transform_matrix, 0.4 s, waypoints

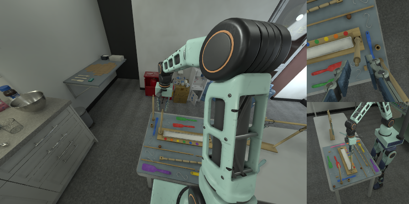R 495 173 1102, 0 0 -100, 0 100 0, 34. Base. Camera 2 149 1599, 73 13 -67, 17 -98 0
matrix: -1.000 0.002 0.003 0.495 0.002 1.000 0.001 0.173 -0.003 0.001 -1.000 1.102; gripper: 0.034
base: 0.000 0.000 0.000

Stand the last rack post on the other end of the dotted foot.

matrix: -1.000 0.001 0.001 0.544 0.001 1.000 0.001 0.204 -0.001 0.001 -1.000 1.138
